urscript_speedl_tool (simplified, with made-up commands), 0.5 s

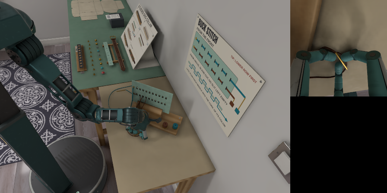R 9 891 553, 1 100 0, -51 0 -86, 15, tips 0 -16 136, 13 8 135, -14 8 136. Base. Camera 889, 3 74 67, 100 -4 0

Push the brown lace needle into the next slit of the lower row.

speedl(in_tool([0.000, 0.002, -0.008, -0.01, -0.01, 0.00]), a=5)
rq_move(225)
set_thumb([0.000, 0.000, 0.000])
set_index([0.000, 0.000, 0.002])
set_middle([0.000, 0.000, 0.000])
set_base([0.000, 0.000, 0.000])
